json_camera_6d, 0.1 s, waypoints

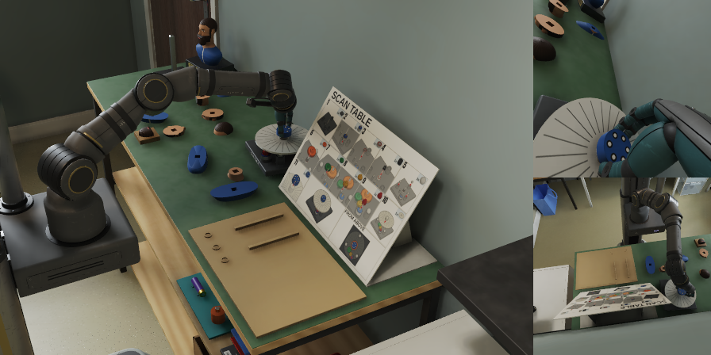R 47 -131 1896, 0 83 56, 27 -54 80, 35, tips 12 15 104, 20 63 105, 6 63 105. Base. Camera 1037, 0 -83 -56
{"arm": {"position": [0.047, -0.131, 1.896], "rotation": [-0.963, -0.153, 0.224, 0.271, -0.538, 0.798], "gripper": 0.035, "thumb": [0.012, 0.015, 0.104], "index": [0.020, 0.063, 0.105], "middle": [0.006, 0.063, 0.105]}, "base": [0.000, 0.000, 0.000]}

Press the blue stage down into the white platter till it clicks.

{"arm": {"position": [0.047, -0.134, 1.893], "rotation": [-0.963, -0.153, 0.224, 0.271, -0.538, 0.798], "gripper": 0.021, "thumb": [0.013, 0.032, 0.101], "index": [0.019, 0.054, 0.104], "middle": [0.005, 0.055, 0.103]}, "base": [0.001, 0.001, 0.001]}
